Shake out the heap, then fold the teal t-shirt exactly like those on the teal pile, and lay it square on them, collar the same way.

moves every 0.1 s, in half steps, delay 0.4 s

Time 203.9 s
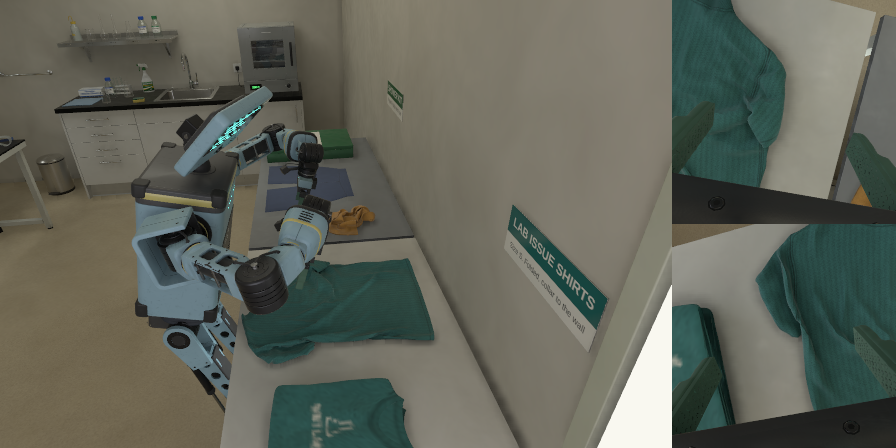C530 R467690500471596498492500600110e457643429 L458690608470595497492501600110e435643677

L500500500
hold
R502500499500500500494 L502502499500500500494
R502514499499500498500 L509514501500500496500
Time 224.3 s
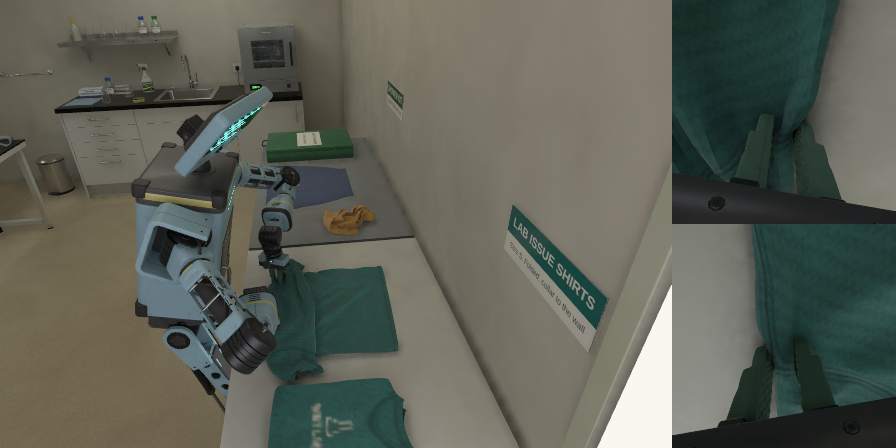C530 R436762496499600500583501556020e446681425 L434762587501600500408501538019e443685661

hold
hold
R500502500498500501495 L498506501502500504495
R500502500498500501495 L498506501501500502495
hold
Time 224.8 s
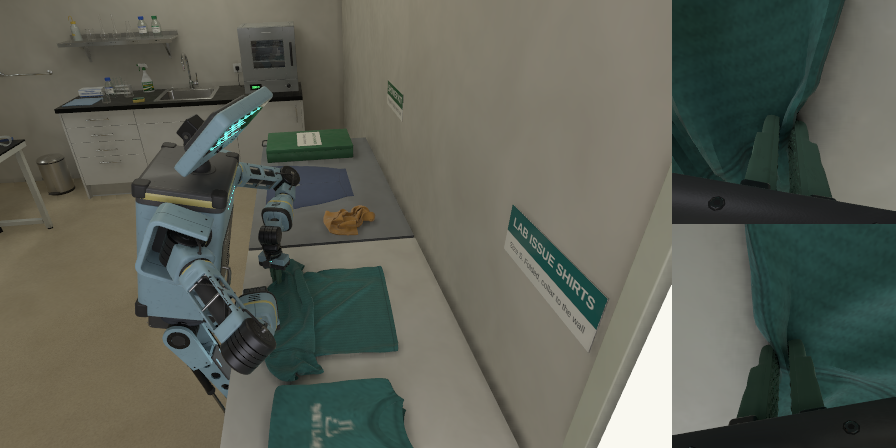C530 R435762496499600501583500556010e446681425 L434762588501600500408501538010e443685661

hold
hold
hold
hold
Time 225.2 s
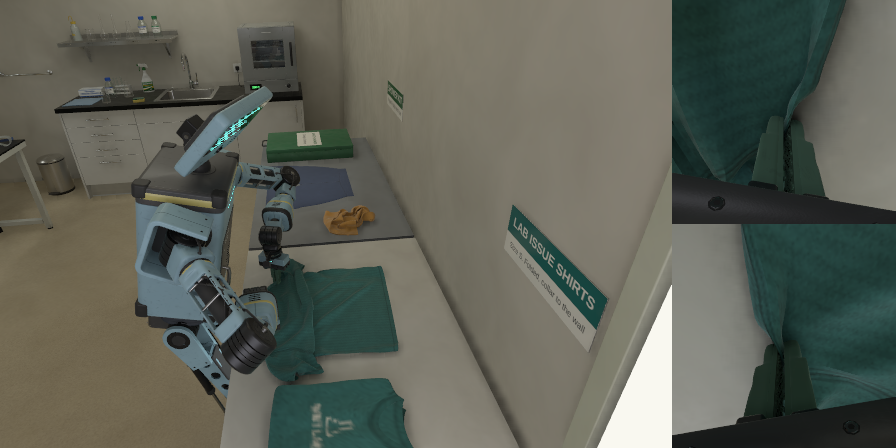C530 R436762496499600500583501556004e447681425 L434762588501600500408501538004e443685661

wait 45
R497494499499500507500 L494496502501500508500
R496484500499502513500 L491486504501498513500
R492474501498502520500 L482476503500496520500
R484472504496504526500 L469470504498496527500e500476511
R475478506496504526500 L459476506498496525500e497482512
R466486506497504523500 L451486508499496522500
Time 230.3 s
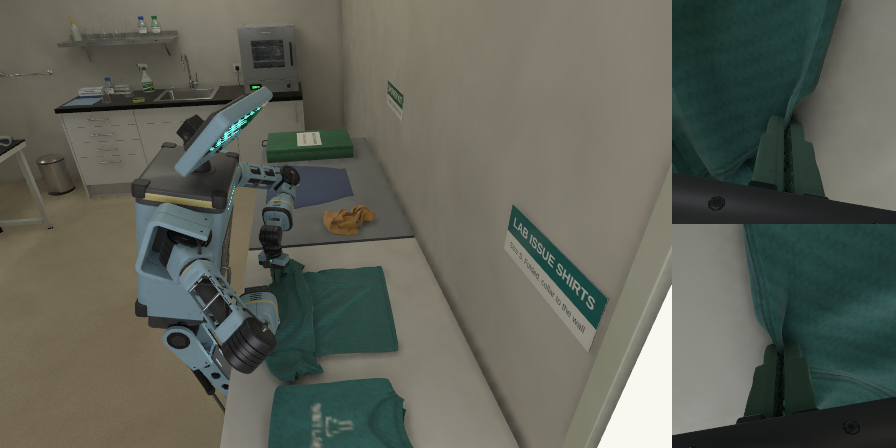C530 R435761496496600500583504556004e447681425 L434761588497600500407497538004e443685661

R458492505497502519500 L447494507500498520500
R458496503497502514500 L448496505500498515500
R458504503498504512500 L450502504501496513500
R460510502498504510500e501512506 L454510504499496509500
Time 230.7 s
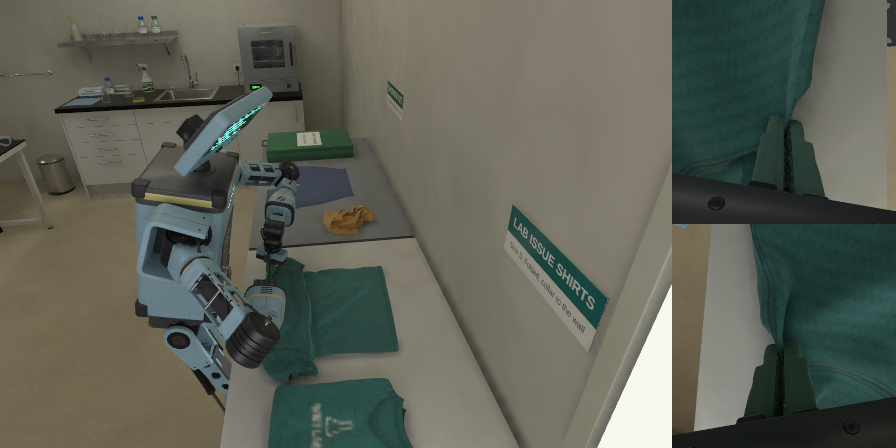C530 R431756498478598498583519553004e449678426 L426756589480598499408482535004e443681664

R465516500498504505500e501514506 L460516502501496506500
R472518501499504503500 L468518501502496504500
R478516500 L474518500
R487512499500502500500 L485512500500498500500
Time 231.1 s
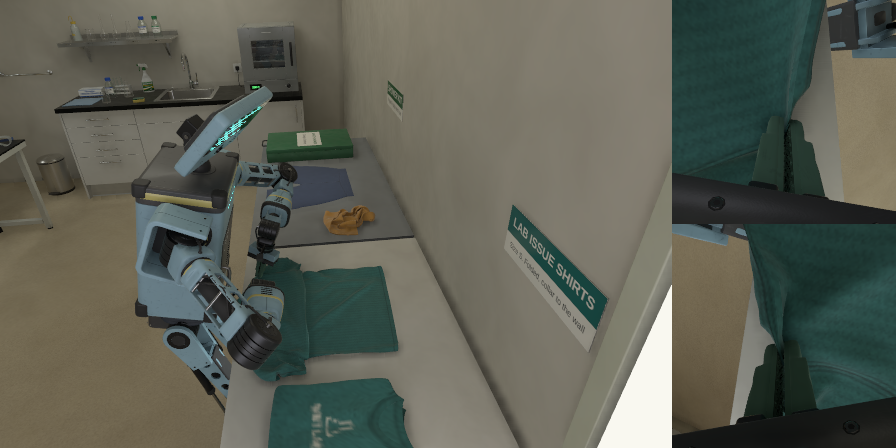C530 R422756498468595497581529550004e449680427 L415756590470595498410472533004e440683665

R493508499 L491508499
hold
hold
hold
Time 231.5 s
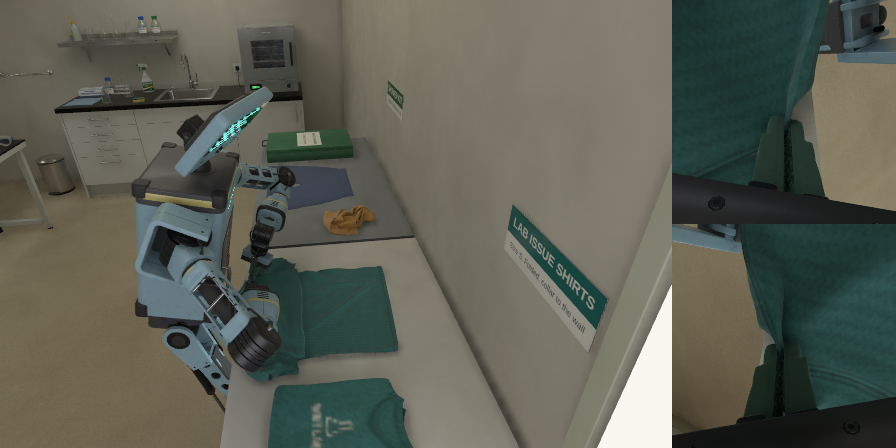C530 R416759498466594497582531548004e449684429 L408759591468595498410470531004e438687666

hold
hold
hold
R500500500500500500511 L500500500500500500512
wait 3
R500500500500500500516 L500500500500500500515
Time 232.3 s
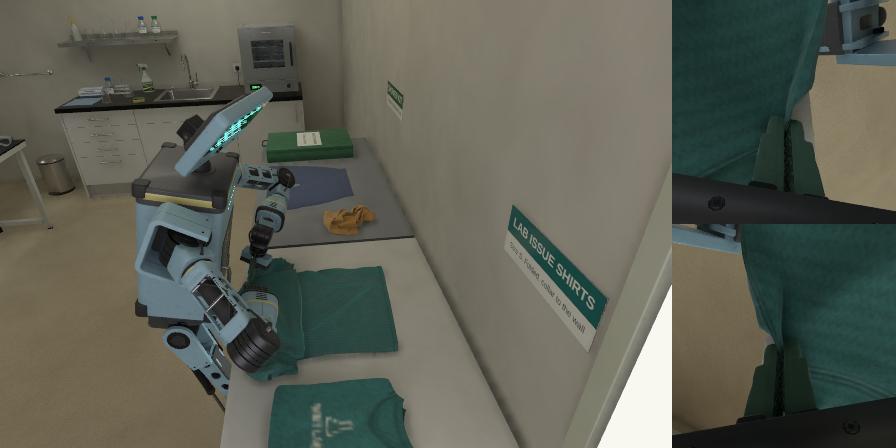C530 R416760498466594497582531548004e448684428 L408760591468595498410470530004e437688666

hold
hold
hold
hold
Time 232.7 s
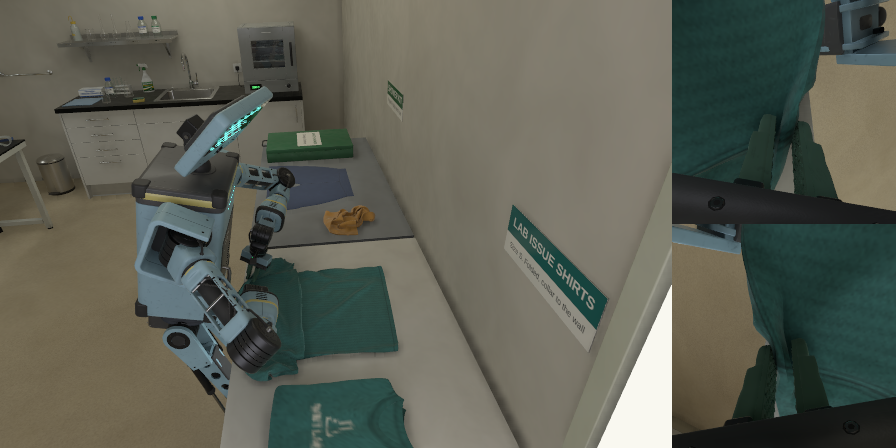C530 R416760498466594497582531548015e448684428 L408760591468595498410470530016e437688666

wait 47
R507482501500498504505 L509484501498502505505
R518462501501496506517 L520462500497504508518
R536444502502492506500 L534442503497508508500
R546434502502488506513 L545432505496512506516e519440509
R555430501503484503500 L557428506494516501500e519436509
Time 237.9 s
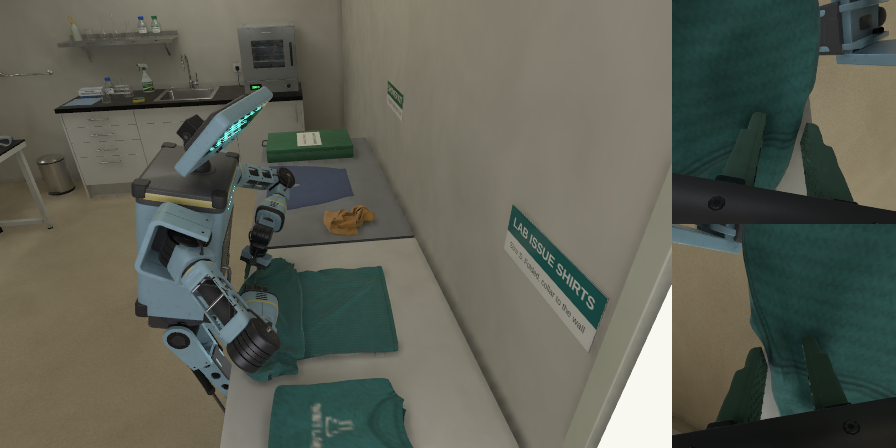C530 R416760498466594497582531548030e448684428 L408760591468595498409470530030e437688666

R561432500506482499512 L561430506493520499512e513440510
R565436499506480498500 L561436506493522499500e509448507
R569436499507480497512 L567436509491524495512e505448507
R568442497508478499500 L569440510491524495500e505454507
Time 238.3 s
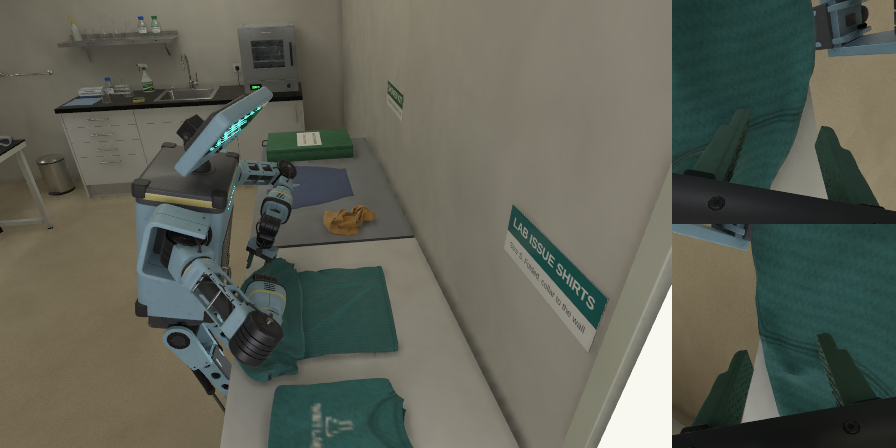C530 R423748499463593497578533553060e451677427 L415748591463593497413466536061e440678668

R570442496509476496514 L571442509491526495514
R575444498509474496500 L573444508491528493500
R577448498509474496500 L576448509491528493500
R575452498509472496500 L576452511491530493500
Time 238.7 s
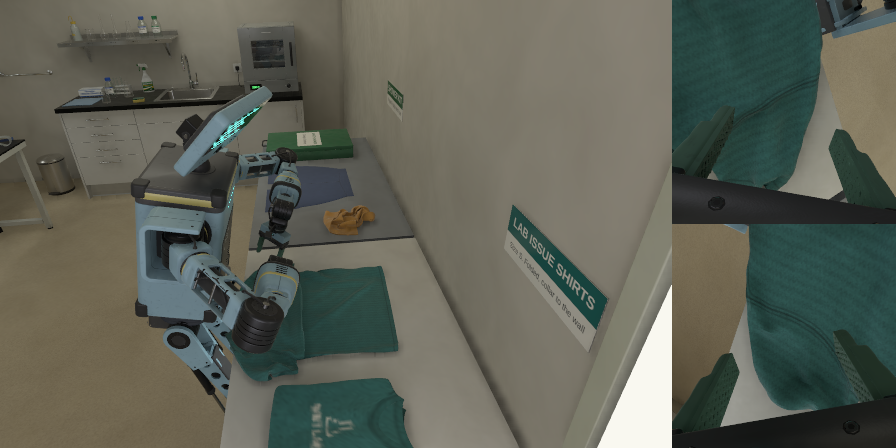C530 R437733499465594497570529566084e453665426 L429733593465593497420471552084e442666670

R575454498508470494500e511470511 L574454510492530492500
R575458498508470492500 L572458511493530490500
R574462499507472491500 L571460509493530490500
R569466499507472491500 L569466510495530489500
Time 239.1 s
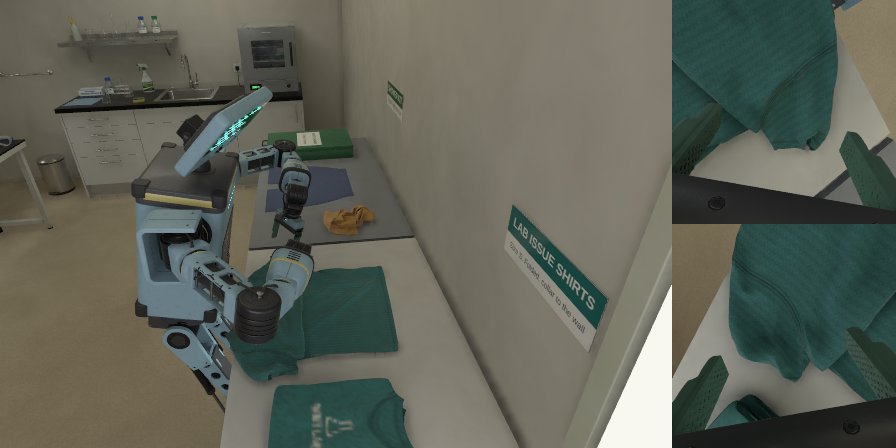C530 R454721498468595497556521580098e454658426 L446721595468595497431479569098e443658670

R569466499506470489500 L567466510496530486500e511476489
R567470500505470487500 L565470509496528486500
R565472499505472487500 L563474510496528486500
R563476499506472489500 L562476508496528486500
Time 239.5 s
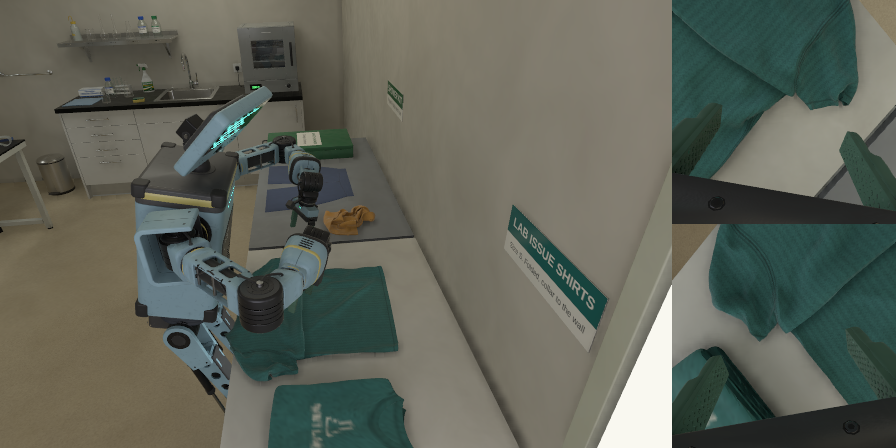C530 R470711498474597497538513592098e457653428 L462711597474597498448488585098e445653668

R559480501505472487500e506486508 L560480507498528486500
R552486500505474487500e506486508 L553484508498526486500
R545488498504478490500 L544488507497522488500
R534494499503482492500 L533494506499516492500
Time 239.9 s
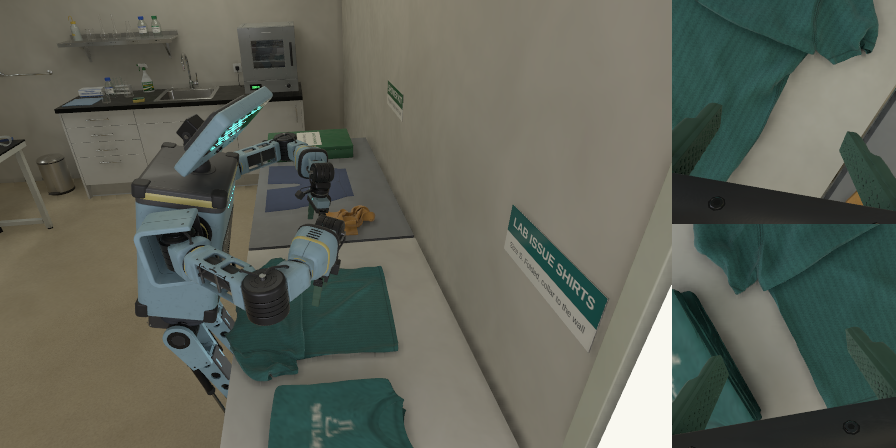C530 R485704497484599497517506598098e459650431 L477705599483599500468495594098e447649666

R524494501501486493500 L525494502499512494500
R513498501 L513496501500506496500
hold
hold
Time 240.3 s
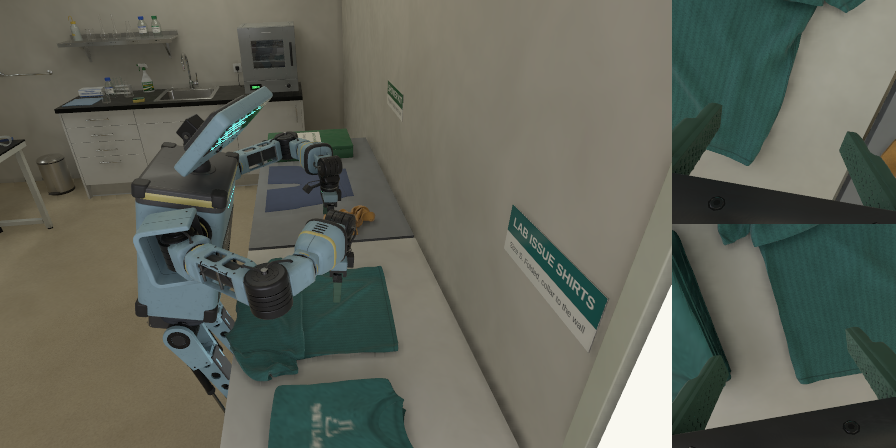C530 R497701497493600499498501600098e460648433 L488701601493600500486499599098e448648664

hold
R511508500501500497497 L513510501501498497497
R525520498502500495500 L530520500499496494493
R540532496501500493495 L546532500501494491500
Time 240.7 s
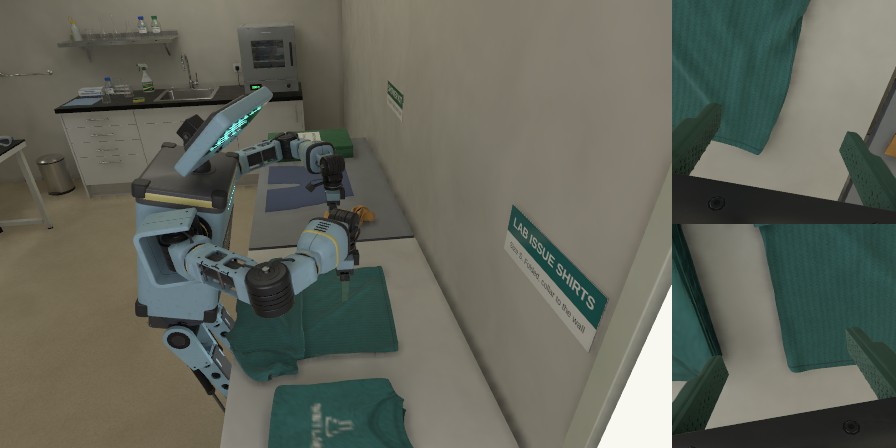C530 R500700497496600499492501600098e461648434 L492700601496600500492500600098e449647664

R550540496502500488490 L557538502501494487494
R555544496502500488500 L562544502503494486500
R553546497502500488494 L559546501503494486494e515514479
R549550497502500488500 L556548500501494487500
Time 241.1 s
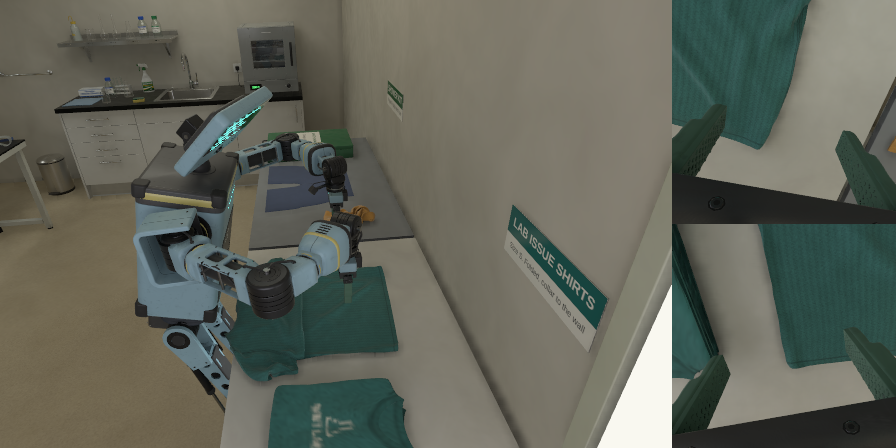C530 R504703496499600500492500600091e461649434 L496703601499600500490500599091e449649663

R547552498502500488494 L555550501501494487494
R545554498502500488500 L551556502502494488500
R545554498502500490494 L551554502502494488494
R542556497502500490500e509520516 L546556500502496490500
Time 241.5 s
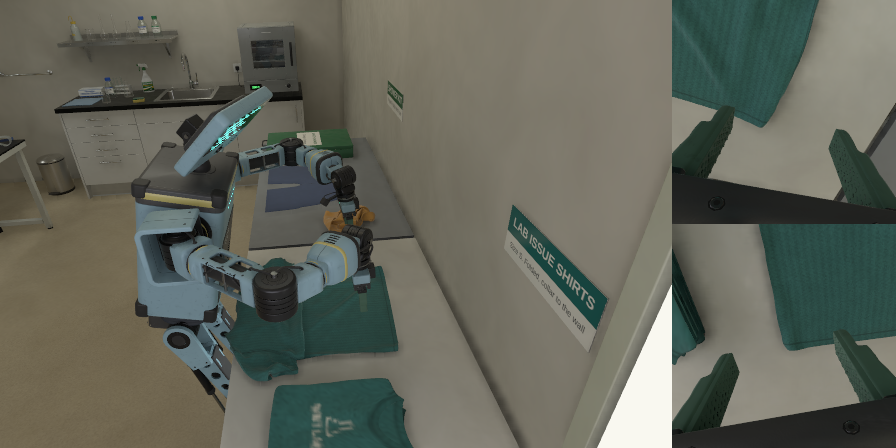C530 R516713496507600501492500600079e463653436 L509713601509600502485500599079e453652659

R539560499501500491493 L543560499501496491493
R534560499501500493500 L539562501501496491500
R532562499502500495494 L536564502501496493493
R529564501500500496500 L532566499
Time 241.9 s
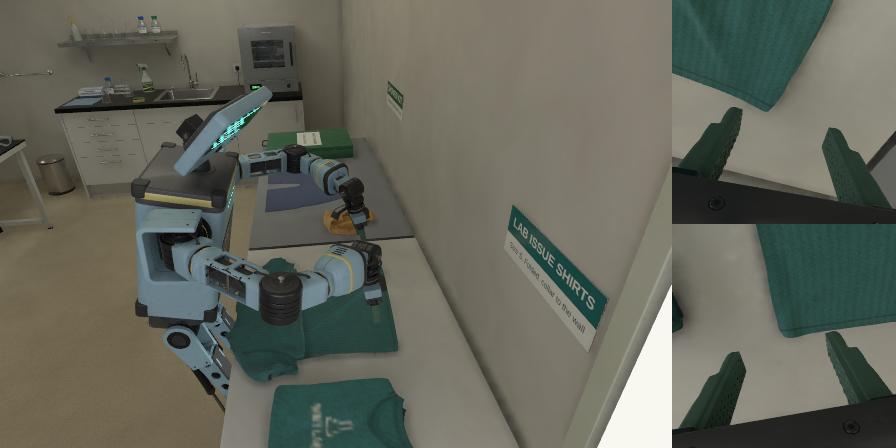C530 R526725495514599502492500600067e465659439 L521725602517598504481500598067e456658654

R525566502500500496496 L528568499500498496497
R520568502 L523570499
R519566503e508530529 L520568500
R514560503e507526527 L513562501
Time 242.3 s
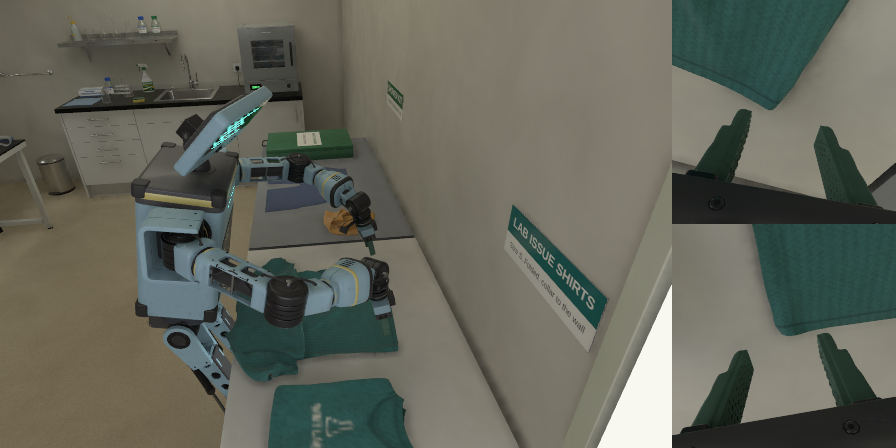C530 R533739494519598502492499600054e467665444 L529739602522597505478500598053e458665647

R510552502e503526523 L509554501
R507540501e501520517 L506544498
R504530498 L504532498
R502516499 L502516499
